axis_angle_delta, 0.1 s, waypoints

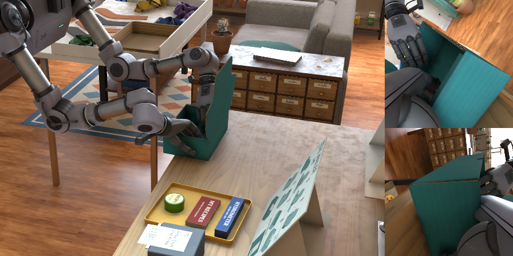R 622 -117 867, 70 4 -72, -6 100 0, 6, tips 15 37 124, 22 59 124, 5 57 125, -12 58 121, -30 56 110. L 624 102 862, 38 -1 -93, 10 99 3, 72, tips 15 -3 124, 24 -90 126, 5 -91 125, -15 -91 122, -37 -91 108. Base. Camera 1059 -1665 1781, -24 85 -46, 96 29 2

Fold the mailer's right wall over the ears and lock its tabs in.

right position: -0.3 -0.1 -1.6; rotation: -0.14 -0.89 0.43 1.2; gripper: 0.0; thumb: 0.2 0.7 -0.2; index: 0.0 0.0 0.0; middle: 0.0 -0.2 -0.1; ring: 0.0 0.1 0.0; little: 0.0 0.0 0.0
left position: -0.4 0.0 -1.3; rotation: 0.95 -0.10 0.30 1.5; gripper: 7.3; thumb: 0.0 0.0 0.0; index: 0.0 -0.2 0.0; middle: 0.0 0.0 0.0; ring: 0.0 0.1 0.0; little: 0.0 0.0 0.0
base: 0.0 0.0 0.0
